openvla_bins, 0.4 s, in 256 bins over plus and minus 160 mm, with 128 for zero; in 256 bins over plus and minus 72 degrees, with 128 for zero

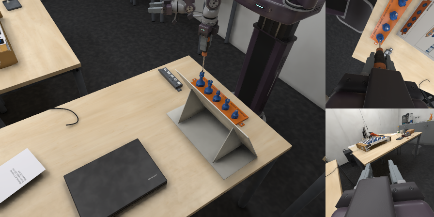R -67 -582 1441, -99 -1 13, 9 -74 67, 50. L 204 -299 1190, 0 67 74, -59 60 -54, 31. Base. Camera 942, 0 -67 -75

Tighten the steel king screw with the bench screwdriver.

128 128 128 128 128 128 135 129 128 127 128 143 144 78 128 128 128
